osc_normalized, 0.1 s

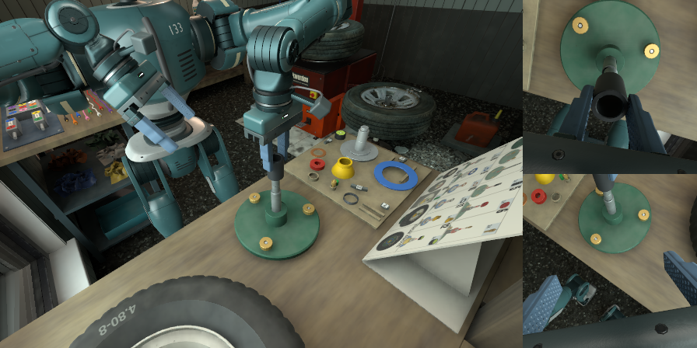R 327 -50 291, 33 43 -84, 78 -63 -1, 110. L 453 86 217, -1 0 -100, 18 -98 0, 35. Base. Camera 767 -158 526, -63 41 -66, 59 80 -6

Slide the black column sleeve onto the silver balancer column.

[0.000, 0.000, 0.000, 0.000, 0.000, 0.000, -1.00, -0.003, 0.002, -0.061, 0.000, 0.000, 0.000, 0.44, 0.000, 0.000, 0.000]
